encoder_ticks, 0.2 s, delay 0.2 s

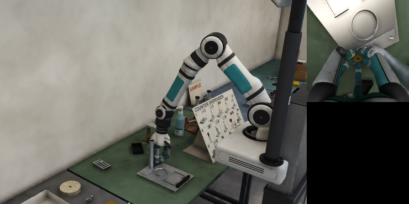R joints -15 36 119 23 24 -14, 491 160 31, 0 16 -99, 99 15 3, 18, tips 0 -17 146, 15 -8 147, 12 12 146, -8 15 145, -17 -3 146. Torso joints 716. Base. Camera -383 1390 943, 55 -75 -37, -80 -60 3
1873,2454,3403,2305,2323,1886,18,0,-17,146,15,-8,147,12,12,146,-8,15,145,-17,-3,146,716,0,0,2048

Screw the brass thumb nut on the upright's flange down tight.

1874,2452,3402,2304,2325,1887,21,0,-18,146,16,-8,147,13,12,146,-9,16,145,-18,-3,146,716,0,0,2048
